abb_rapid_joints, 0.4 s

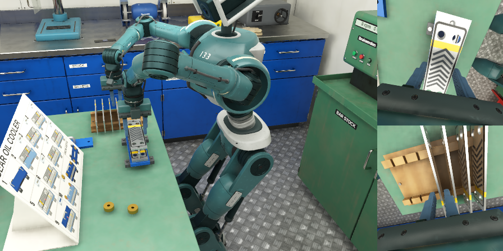R joints 94 55 -102 113 -91 81 -31, 417 -228 64, 0 0 -100, 100 -1 0, 18. L joints 120 18 -124 115 -72 58 -7, 370 54 86, 1 0 -100, -100 1 -1, 55. Torso joints 382. Base. Camera 457 1102 750, -22 -82 -52, -97 25 2
T_ROB_R: MoveAbsJ [93.9,54.6,-101.7,113.2,-91.2,81.2,-30.8], vmax, fine, tool0;
T_ROB_R: g_MoveTo 18.4;
T_ROB_L: MoveAbsJ [119.5,18.0,-124.2,114.9,-72.2,57.9,-7.0], vmax, fine, tool0;
T_ROB_L: g_MoveTo 55.3;
Set_torso [381.5];
Set_base [0.0,0.0,0.0];

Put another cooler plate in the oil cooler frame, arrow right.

T_ROB_R: MoveAbsJ [91.3,54.3,-102.7,112.5,-93.7,78.6,-30.6], vmax, fine, tool0;
T_ROB_L: MoveAbsJ [115.9,16.4,-126.8,114.3,-76.7,54.7,-4.7], vmax, fine, tool0;
T_ROB_L: g_MoveTo 49.4;
Set_base [-0.1,0.0,0.0];
